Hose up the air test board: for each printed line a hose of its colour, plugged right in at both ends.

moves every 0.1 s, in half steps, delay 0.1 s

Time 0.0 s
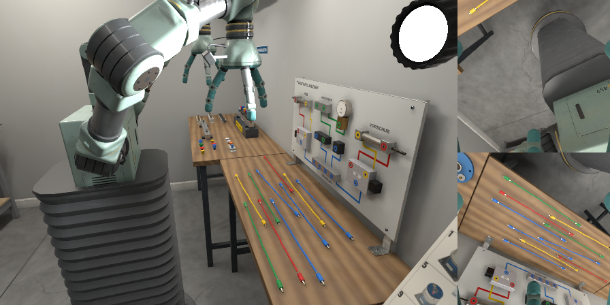C520 R506530405500600500478500598142t500418647i571541647m429541647e457500362 L478522500500600500522500402142t500582647i571459647m429459647e435489550

R496498502 L496498502
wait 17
Rt500501500i499500500m501500500 Lt500499500i499501500m501500500
Rt500509500i492496500m508496500 L496500502t500491500i492505500m508505500
R498500502t500512500i490494500m510494500 L496502502t500488500i490506500m510506500
Rt500511500i491494500m509494500 Lt500489500i490505500m510506500
Rt500508499i491495499m509495499 Lt500492500i491505500m509505500
Rt500506500i491495500m509495500 Lt500494500i490505500m510506500
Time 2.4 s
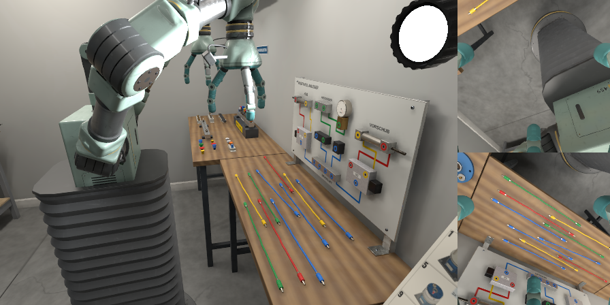C520 R506531405500600500478500598125t500430647i561535647m439535647e457500362 L478523500500600500522500402125t500570647i561465647m439465647e436489550

Rt500505500i491495500m509495500 Lt500495500i490506500m510506500
Rt500506500i490494500m510494500 Lt500495500i491506500m510505500
Rt500507500i490494500m510494500 Lt500493500i490506500m510506500
Rt500508500i490494500m510494500 Lt500492500i490506500m510506500
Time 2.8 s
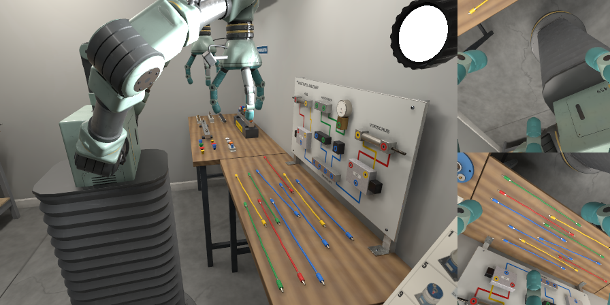C520 R506531405500600500478500598103t500437647i550529647m450529647e458500362 L478523500500600500522500402103t500563647i550471647m450471647e436489550

Rt500508500i490494498m510494498 Lt500492499i490506498m510506498
R494496504t500508500i490494494m510494494 L496496504t500492500i490506494m510506494
R492494504t500508500i490494490m510494490 L494496506t500491500i490506490m510506490
Rt500508500i489494488m511494488 Lt500491500i489506488m511506488
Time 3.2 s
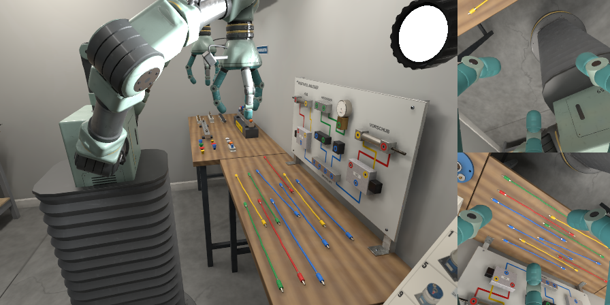C520 R506531405500600500478500598077t500447647i537522645m463522645e457500362 L478523500500600500522500402077t500553646i537479645m463479645e436489550

Rt500512494i490494491m510494491 Lt500488494i490505491m510505491
R496496504t500512490i490494495m510494495 L496498502t500488490i491505495m509505495
Rt500512488i491495498m509495498 Lt500488488i491505499m508505499
Rt500512491i489494500m511494500 Lt500488491i489506500m511506500
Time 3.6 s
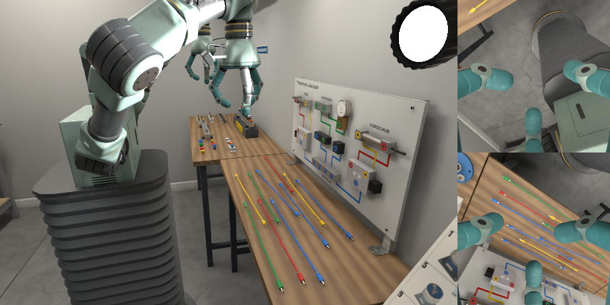C520 R505530405500600500478500598048t500461642i525514633m475514633e457500362 L477522500500600500522500402048t500539641i525486633m476486633e435489551

Rt500509495i496498500m504498500 Lt500491495i496503500m504503500
Rt500507498i496498500m504498500 Lt500493498i495503499m505503499
Rt500505500i497498500m503498500 Lt500495500
Rt500504500 L496500502498502500500t500496500m503502500
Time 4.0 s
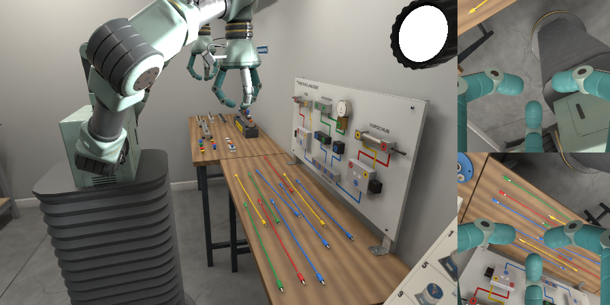C520 R505530405500600500478500598028t500473633i517510633m483510633e457500362 L478522500500600500522500402027t500527633i517490633m483490633e435489551

Rt500506500 L496500502496504500500t500493500i498501500m502501500
Rt500506500 L498504502492508500500t500494500e504506510
Rt500506500 L500506500490510500500t500495500
Rt500500499i499499499m501499499 L500508500486514499500t500499499i498501499m503501499e503510518
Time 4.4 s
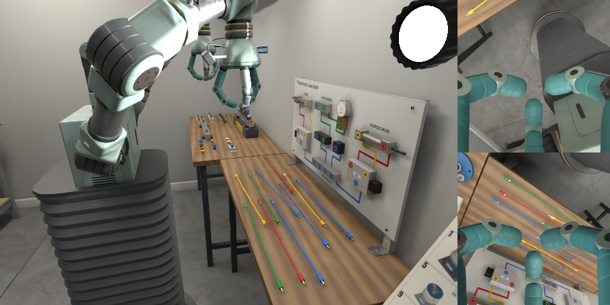C520 R505530405500600500478500598019t500480633i514508633m486508633e457500362 L477523500500600498520498402018t500519633i514492632m486492633e435490552

Rt500502498i495497497m505497497 L500508498482516501500t500496497i493504496m507504496e503514522
Rt500502500i500501500m500501500 L498510496478518501500t500498499i498501499m502501499e503516528
Ri501501501m499501501 L498510492472520501500t500499501i502499501m498499501e503520534
L498510490468522499500e502524538
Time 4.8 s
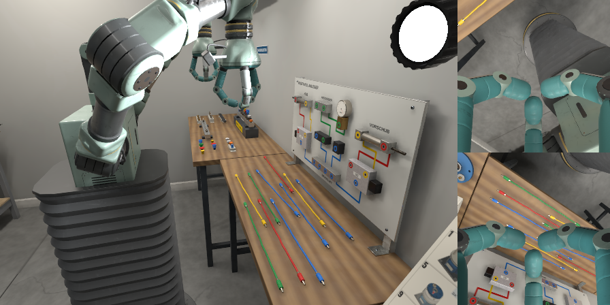C520 R505530405500600500478500598013t500483632i511507631m489507631e457500362 L478524499499599489512489401009t500516631i510494630m490494630e435491555

L499508486464522499500e502526542
L497506482458522496500m498499501e502530546
L495500478454522496500e500532550
L493494476448520496500e498536554
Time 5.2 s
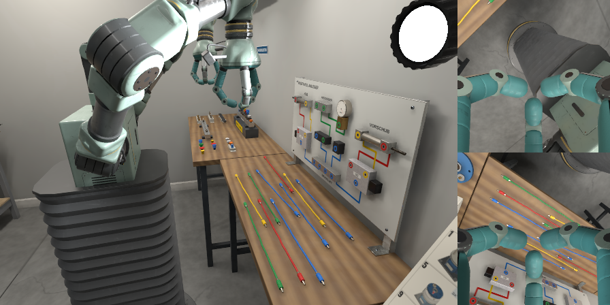C520 R505530405500600500478500598015t500484633i513508633m487508633e457500362 L478526496498596471500471404015t500516633i514492632m487492632e435495562

L493486474442518496500e496540556
L495478474438514495500e494544558
L497468476434508495500e492548560
L499458480430504495500e489550562
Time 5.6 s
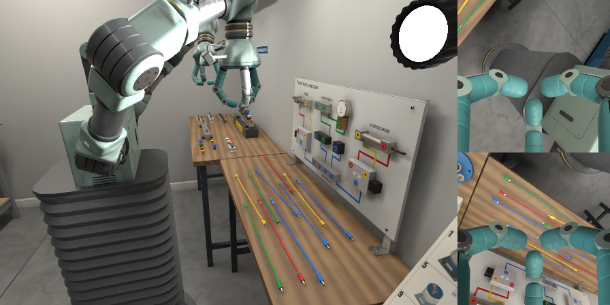C520 R505530405500600500478500598015t500484633i513508633m487508633e457500362 L478524491496583444489444418016t500516633i514492632m486492633e434501571

L503446484426498497500e485554563
L508436492422490497500e481556563
L518428505422484499500e477558563
L527424519422476503500e475560561
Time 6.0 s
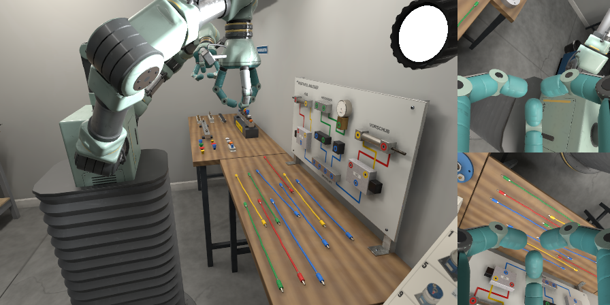C520 R505530405500600500478500598015t500484633i513508633m487508633e457500362 L479516487498555416486417446016t500516633i514492632m486492633e431508581

L537422536422468505500e474562559
L548424554424462509500e468564559
L557430574425454513500e464564557
L568442593429450519500e460564554
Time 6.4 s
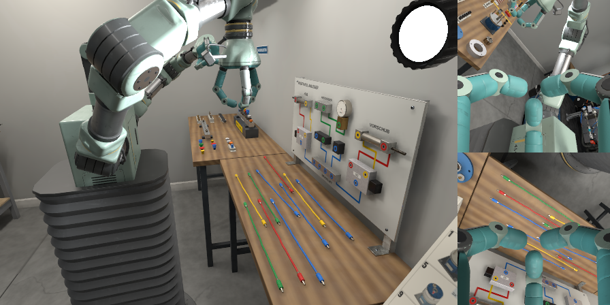C520 R505530405500600500478500598015t500484633i513508633m487508633e457500362 L485503491512514402492401485016t500516633i514492632m486492633e426518590

L576462609433444523500e458564550
L579482623439440529500e456564546
L580508635444438536500e452564544
L576532645450436540500e448562540
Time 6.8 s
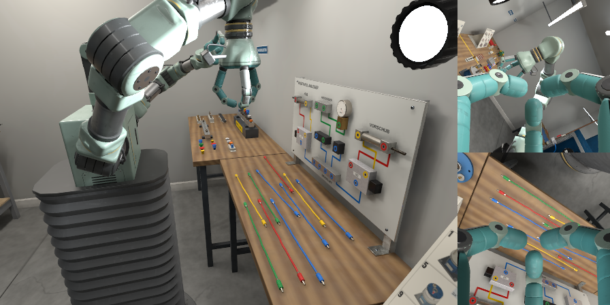C520 R505530406500600500478500598015t500484633i513508633m487508633e457500362 L497494508541480411502403522016t500516633i514492632m486492633e418528599

L570560651456436546500
L560586651464438551500
L546606646470440555500e445552528
L530622641476444557500e443552526
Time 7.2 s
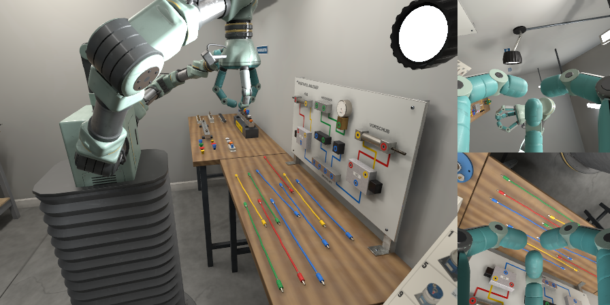C520 R505530406500600500478500598015t500484633i513508633m487508633e457500362 L510502533574474438511414550016t500516633i514492632m486492633e409538605

L512636635484446557500e441548522
L495644628490450558500e441544518
L479648617494454558500e441538514
L466646607498460558500e441534512
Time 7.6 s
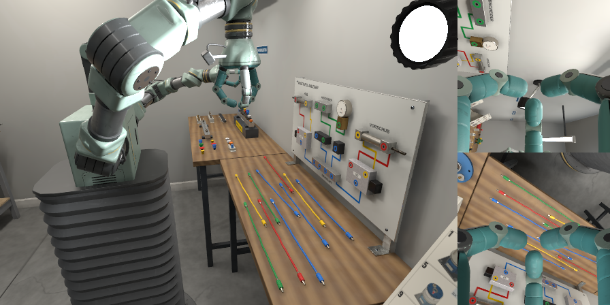C520 R505530406500600500478500598015t500484633i513508633m487508633e457500362 L514524557594494466519426565016t500516633i514492632m486492633e398546609

L452644592500466558500e448532508
L441638580502470556500
L433630567504476554500
L428622557504480552500
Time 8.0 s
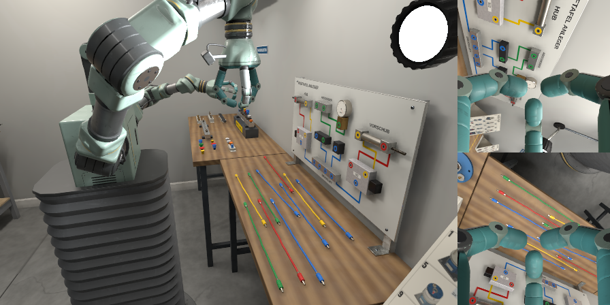C520 R505530406500600500478500598015t500484633i513508633m487508633e457500362 L507549574596524486527435571016t500516633i514492632m486492633e388552610

L424612547504484548500
L422600537504488546500
L425588529504490542500
L429574523504494538500
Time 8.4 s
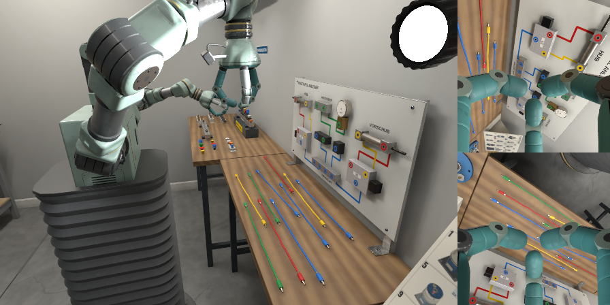C520 R505530406500600500478500598015t500484633i513508633m487508633e457500362 L495569582587550496536443573016t500516633i514492632m486492633e380555610

L435564517505496532500
L441552514503498528500
L450542510503498524500
L458532506501498518500
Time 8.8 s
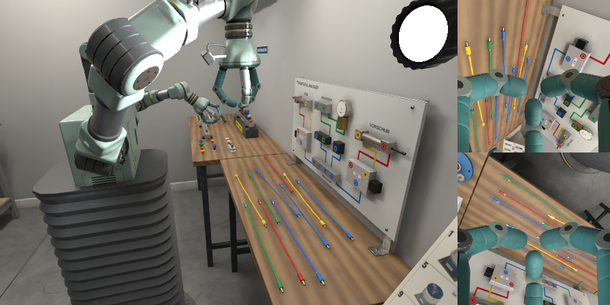C520 R505530406500600500478500598015t500484633i513508633m487508633e457500362 L484581586575566500545449574016t500516633i514492632m486492633e375558610

L470522503501500514500
L480512501
hold
L494500500
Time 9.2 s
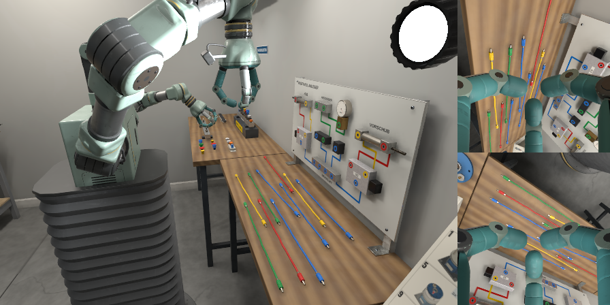C520 R505530406500600500478500598015t500484633i513508633m487508633e457500362 L478586587569572500549453573016t500516633i514492632m486492633e372559609

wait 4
L500496496
L500496494
hold
hold
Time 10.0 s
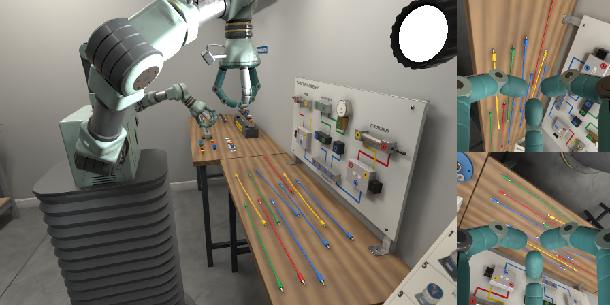C520 R505530406500600500478500598015t500484633i513508633m487508633e457500362 L478587587569573500549453573016t500516633i514492632m486492633e372559609

L498496498
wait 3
R498498496
R496498494500498498500
R496498492502496498500
R494498490504494496500e488498494
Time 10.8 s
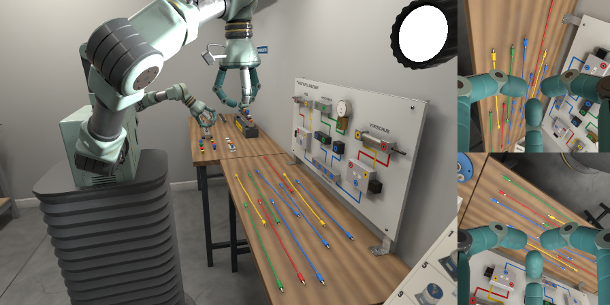C520 R505530406500600500478500598015t500484633i513508633m487508633e457500362 L478587586569573500549453573016t500516633i514492632m486492633e373559609

R493498486504492496500e482496491
R491496484506490494500e477494487
R489496482506486494500e475494485
R489496482508486494500e471496481
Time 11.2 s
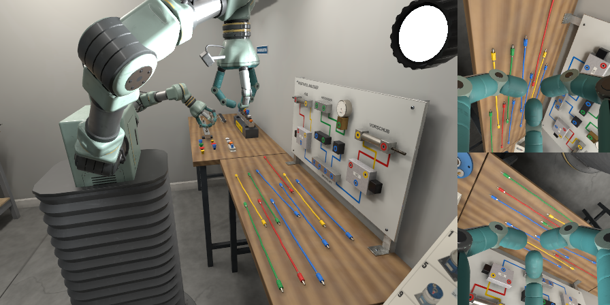C520 R505530404502600502474498597015t500484633i513508633m487508633e455500360 L478587586569573500549453573016t500516633i514492632m486492633e373559609

R489500480510484492500e465496479
R489500480514482491500e461498476
R487500477516482489500e455502472
R485500479521480487500e451504470
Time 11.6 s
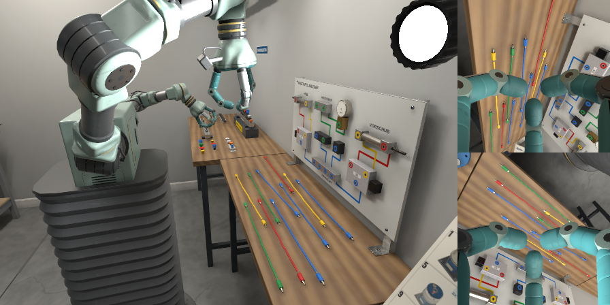C520 R503530401505600508465494594015t500484633i513508633m487508633e449499357 L478587586569573500549453573016t500516633i514492632m486492633e373559609

R485500481523480485500e449506468
R485500483527480483500e445510466
R487500487531480481500e445514464
R486500489535480479500e442518462
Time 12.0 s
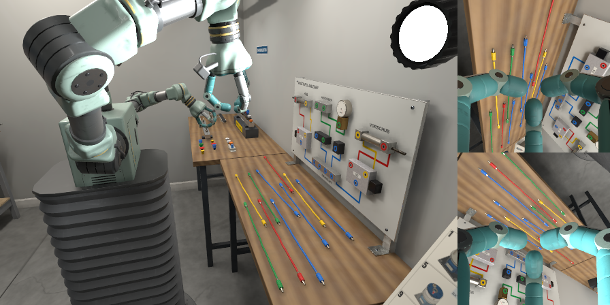C520 R502530399511597521454486588015t500484633i513508633m487508633e440500351 L478587586569573500549453573016t500516633i514492632m486492633e373559609

R488498494539480478500e442522460
R490494498543482474500e440528459
R492490500547486470500e440536457
R494484502551488468500e442542458
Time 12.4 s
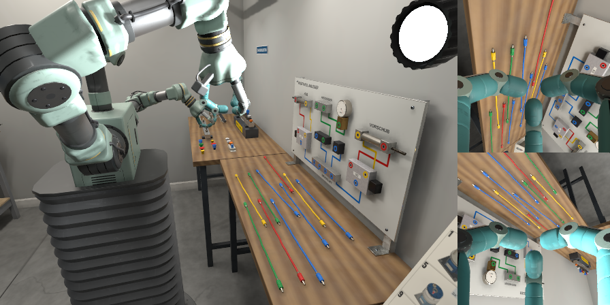C520 R500530398519589543443475578015t500484633i513508633m487508633e430503344 L478586586569573500549453573016t500516633i514492632m486492633e373558609

R498478502555492466500e444548458
R502472502558496464500e448554458
R508468498562502465500e450560458
R512462495564506465500e456564460
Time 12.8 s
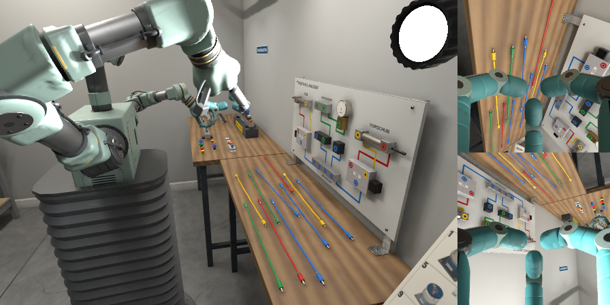C520 R500527399530567568433464565015t500484633i513508633m487508633e421511337 L478587586569573500549453573016t500516633i514492632m486492633e373559609

R519460487566512465500e460570462
R525458479567518467500e465574465
R531462469569524471500e473578467
R538466462567528477500e483578469
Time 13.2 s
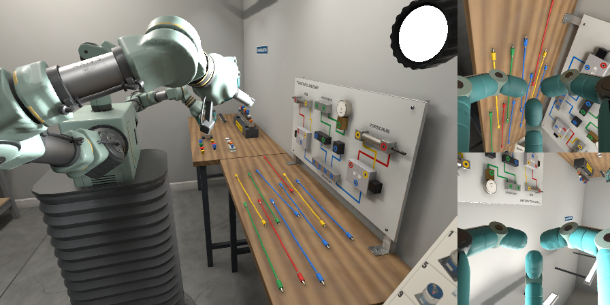C520 R504520399543532584428456554015t500484633i513508633m487508633e414522330 L478587586569573500549453573016t500516633i514492632m486492633e373559609

R544478454567532483500e489580472
R550492448564536491500e497582474
R556510446560540500500e505582478
R562530449556540508500e515578483
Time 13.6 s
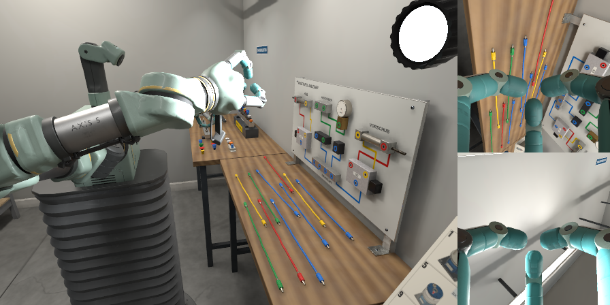C520 R511515392559494581431444546015t500484633i513508633m487508633e411535325 L478586586569573500549453573016t500516633i514492632m486492633e373558609

R564552455549540518500
R565576467543538528500
R563596481534534537500
R556616498528528545500
